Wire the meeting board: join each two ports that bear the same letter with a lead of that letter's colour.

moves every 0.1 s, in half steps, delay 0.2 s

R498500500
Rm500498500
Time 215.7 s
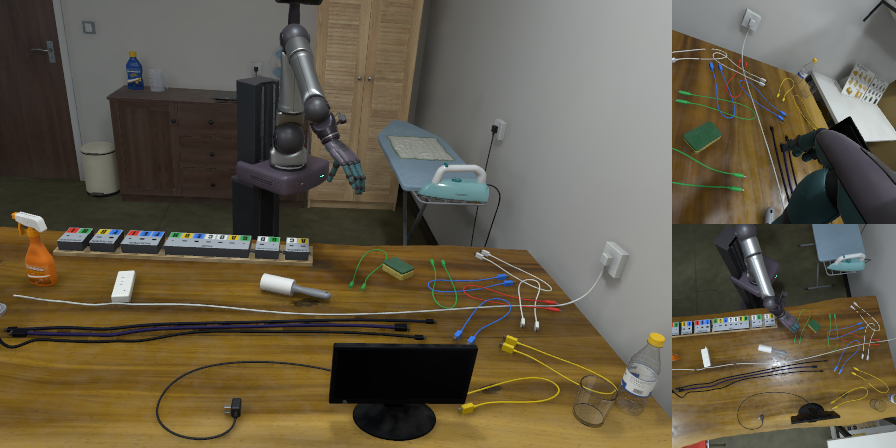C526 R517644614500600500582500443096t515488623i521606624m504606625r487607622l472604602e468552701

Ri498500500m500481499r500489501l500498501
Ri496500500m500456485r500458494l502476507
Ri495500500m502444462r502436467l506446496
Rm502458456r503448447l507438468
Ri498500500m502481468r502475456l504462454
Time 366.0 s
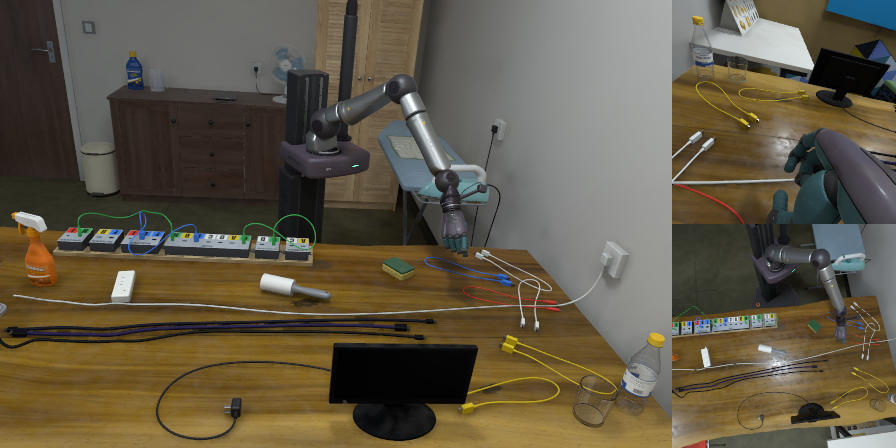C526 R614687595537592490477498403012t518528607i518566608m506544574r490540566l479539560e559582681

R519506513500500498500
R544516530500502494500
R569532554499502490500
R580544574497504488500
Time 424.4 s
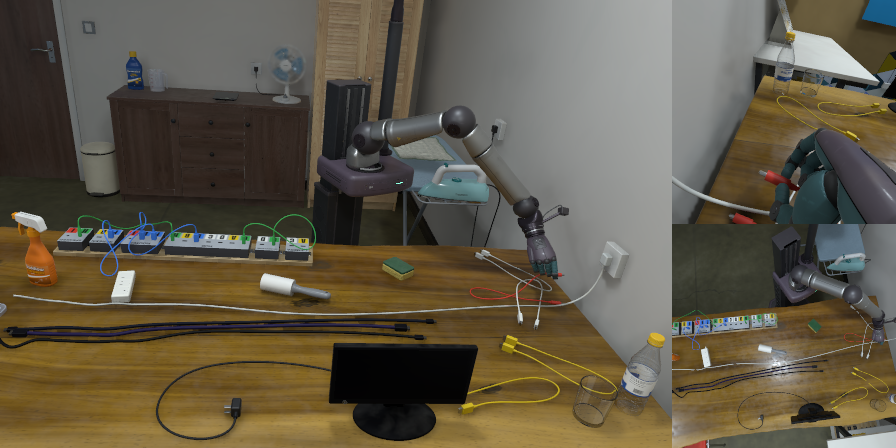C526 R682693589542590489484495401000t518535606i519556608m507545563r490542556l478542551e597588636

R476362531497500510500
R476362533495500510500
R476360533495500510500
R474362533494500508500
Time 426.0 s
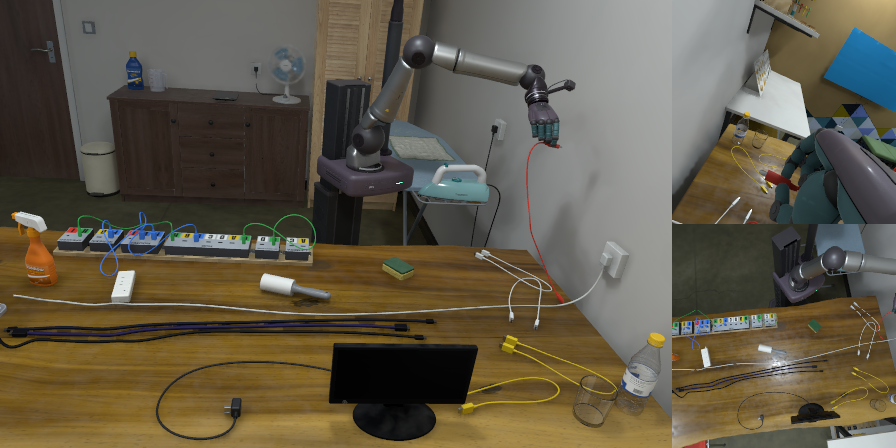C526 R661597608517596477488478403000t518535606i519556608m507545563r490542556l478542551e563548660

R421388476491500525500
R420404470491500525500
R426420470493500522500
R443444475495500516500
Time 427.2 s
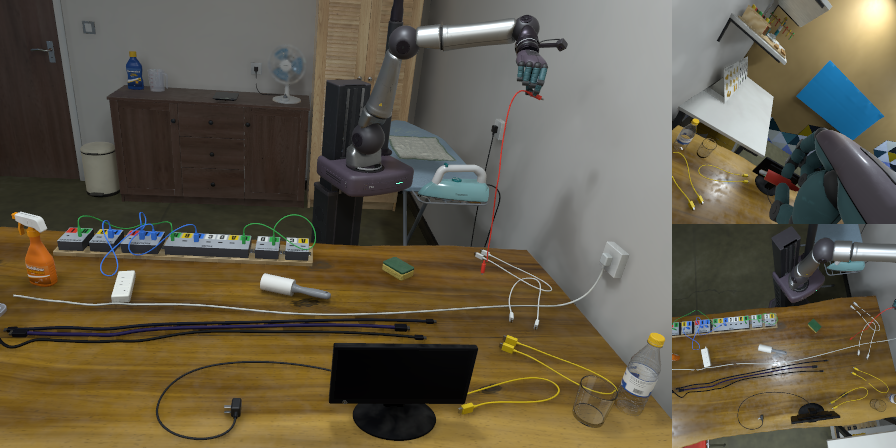C526 R638566600495595468494468405000t518535606i519556608m507545563r490542556l478542551e555544665

hold
hold
hold
hold
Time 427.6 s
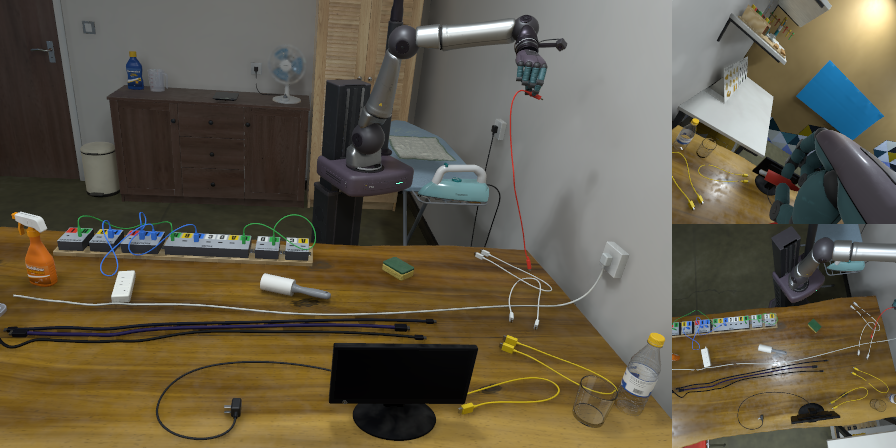C526 R638566600495595468494468405000t518535606i519556608m507545563r490543556l478542551e555544665

hold
hold
hold
hold
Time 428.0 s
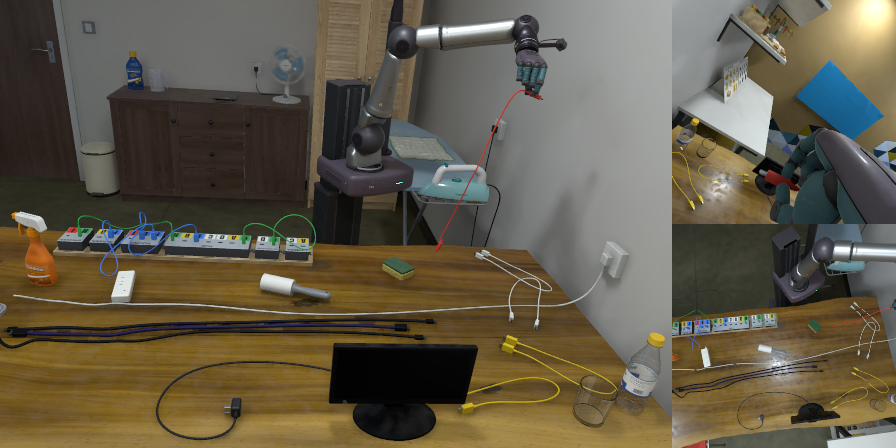C526 R638566600495595468494468405000t518535606i519556608m507545563r490543556l478542551e555544665

hold
hold
hold
hold
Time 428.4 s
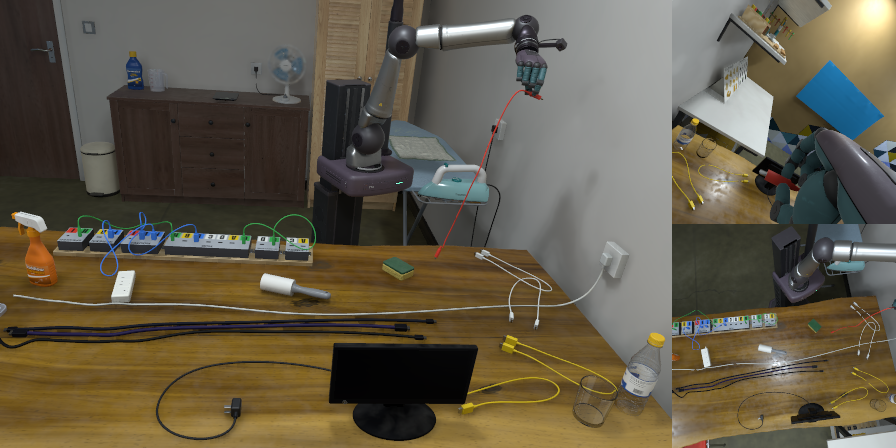C526 R638566600495595468494468405000t518535606i519556608m507545563r490543556l478542551e555544665

hold
hold
hold
hold
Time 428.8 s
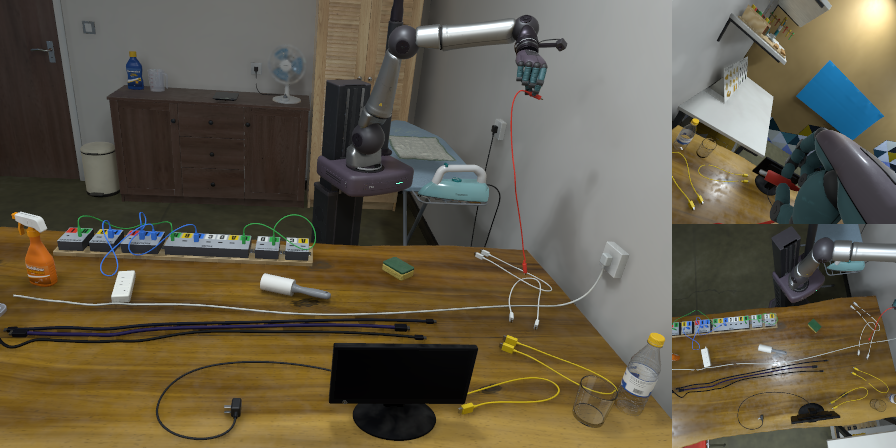C526 R638566600495595468494468405000t518535606i519556608m507545563r490543556l478542551e555544665

hold
hold
hold
hold
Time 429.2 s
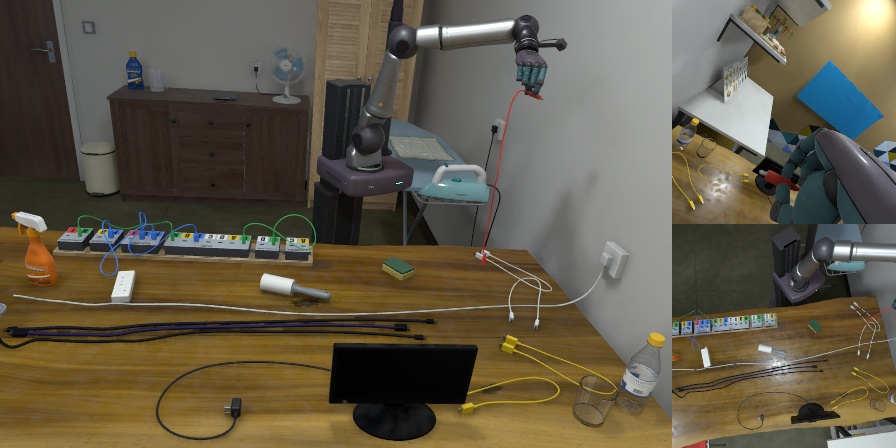C526 R638566600495595468494468405000t518535606i519556608m507545563r490543556l478542551e555544665

hold
hold
hold
hold
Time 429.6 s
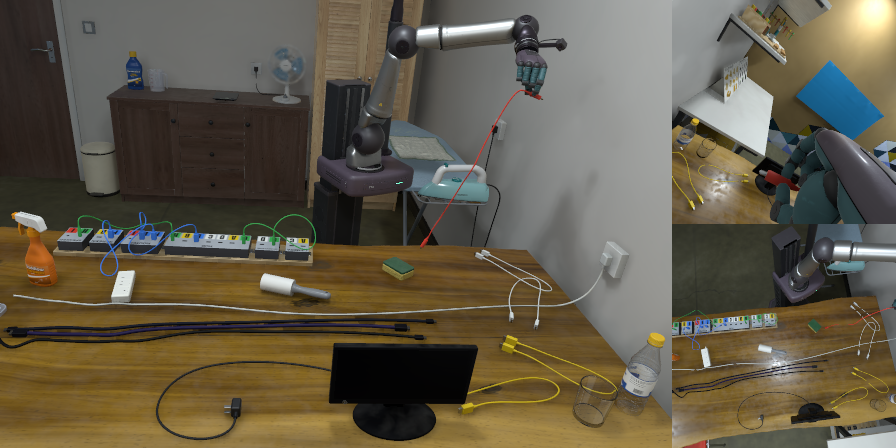C526 R638566600495595468494468405000t518535606i519556608m507545563r490543556l478542551e555544665

hold
hold
hold
hold
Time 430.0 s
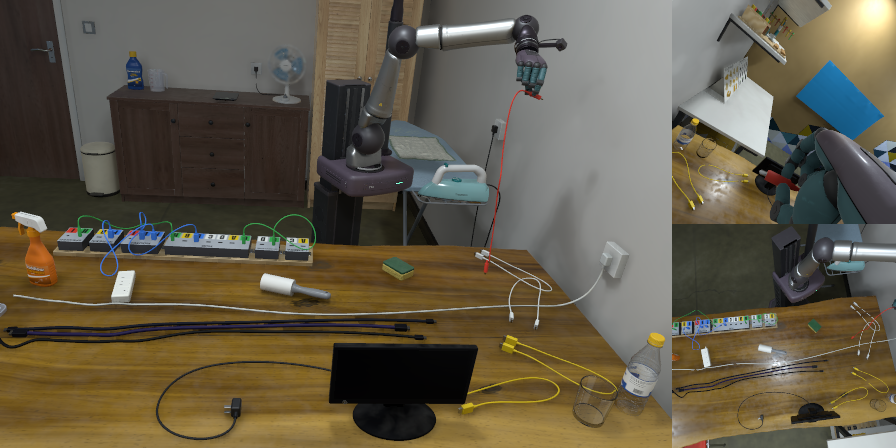C526 R638566600495595468494468405000t518535606i519556608m507545563r490543556l478542551e555544665

hold
hold
hold
hold
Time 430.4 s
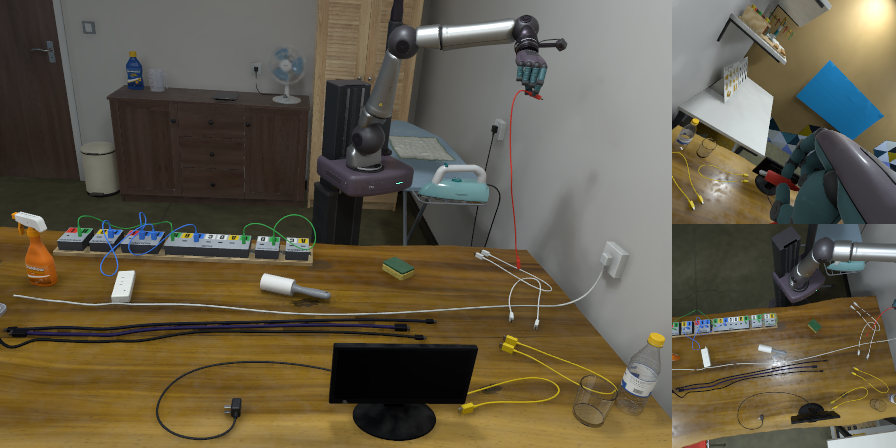C526 R638566600495595468494468405000t518535606i519556608m507545563r490543556l478542551e555544665

hold
hold
hold
hold
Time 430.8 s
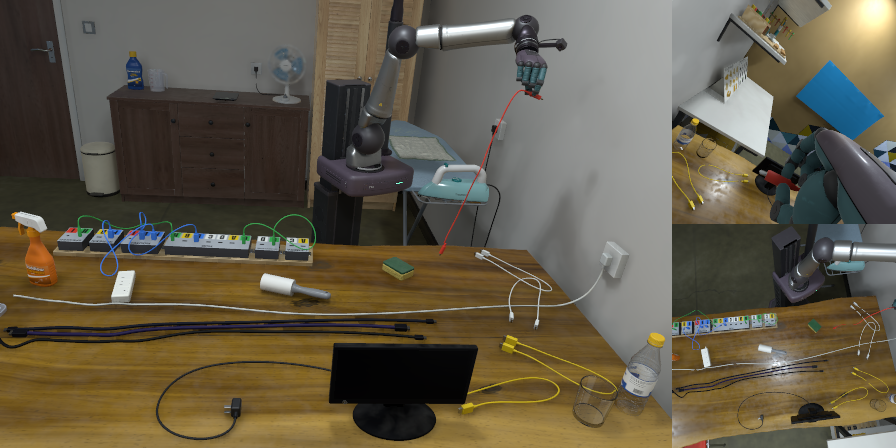C526 R638566600495595468494468405000t518535606i519556608m507545563r490543556l478542551e555544665

hold
hold
hold
hold
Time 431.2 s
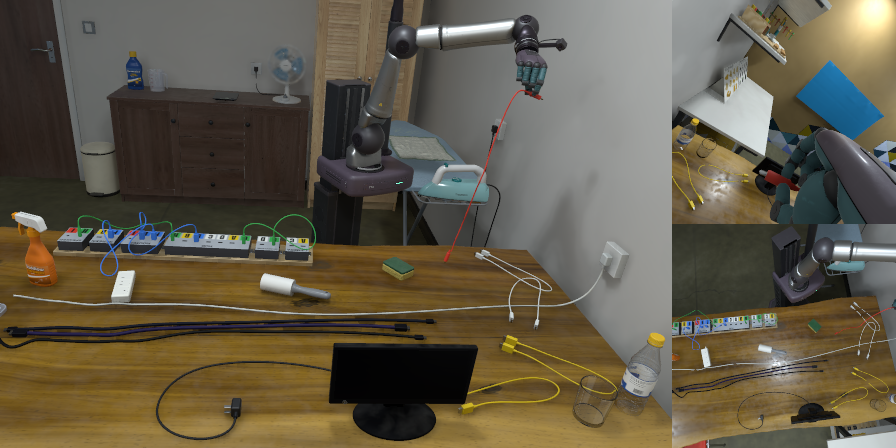C526 R638566600495595468494468405000t518535606i519556608m507545563r490543556l478542551e555544665

hold
hold
hold
hold
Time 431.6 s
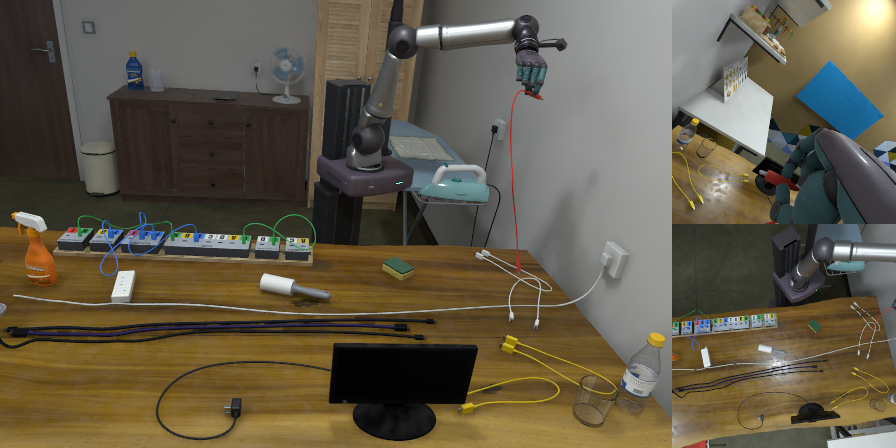C526 R638566600495595468494468405000t518535606i519556608m507545563r490543556l478542551e555544665

hold
hold
hold
hold
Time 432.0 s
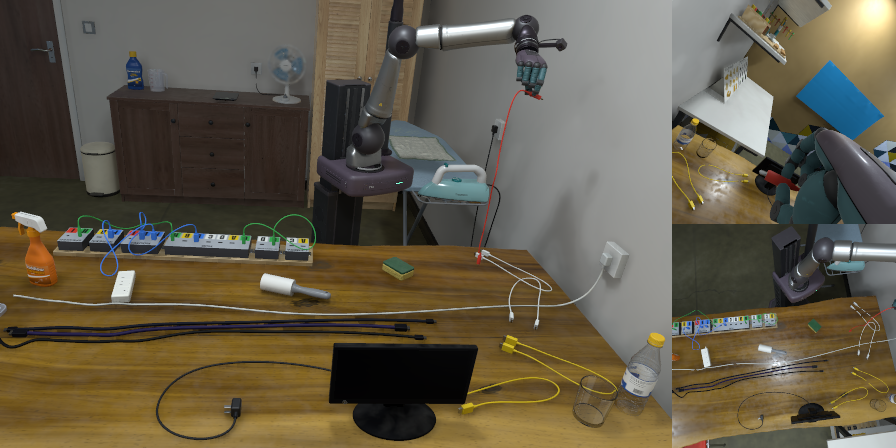C526 R638566600495595468494468405000t518535606i519556608m507545563r490543556l478542551e555544665

hold
hold
hold
hold
